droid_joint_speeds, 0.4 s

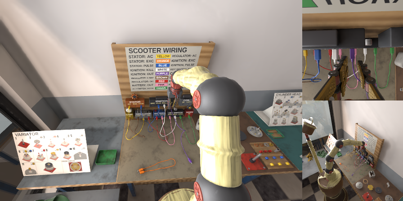R joints 15 12 20 85 0 52 -3, 655 -162 250, 18 -4 -98, -20 -98 1, 23. Torso joints 213. Base. Camera 61 167 864, 73 -21 -65, -27 -96 0

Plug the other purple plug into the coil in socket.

[0.00, -0.28, 0.04, 0.26, -0.08, -0.02, 0.40, 0.82, 0.000, 0.000, 0.000, 0.000]
